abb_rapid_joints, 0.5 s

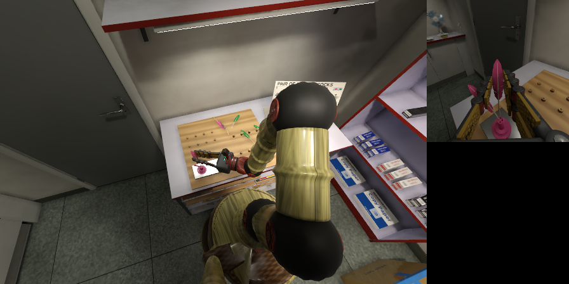R joints 25 -13 67 123 105 73 5, 400 113 178, 62 73 -29, 75 -66 -5, 22. Torso joints 245. Camera 38 167 902, 49 -19 -85, -35 -94 0
MoveAbsJ [24.6,-12.9,67.5,123.0,105.0,72.6,5.1], vmax, fine, tool0;
g_MoveTo 22.3;
Set_torso [245.1];

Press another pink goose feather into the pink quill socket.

MoveAbsJ [24.7,-12.8,68.1,122.7,105.6,72.7,4.6], vmax, fine, tool0;
g_MoveTo 16.6;
Set_torso [241.0];
